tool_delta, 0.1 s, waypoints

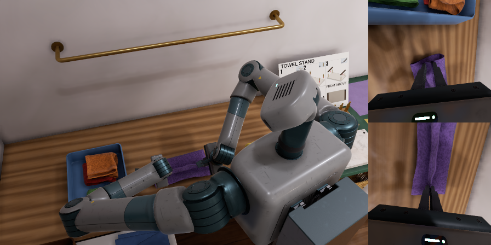R 87 1259 922, -25 85 46, -22 -51 83, 5. L -121 1259 864, -13 86 50, -22 -52 83, 22. Base. Camera 2099, 0 73 68, 100 0 0

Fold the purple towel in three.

R500507499500500500530 L499507500500500500512 B500500500
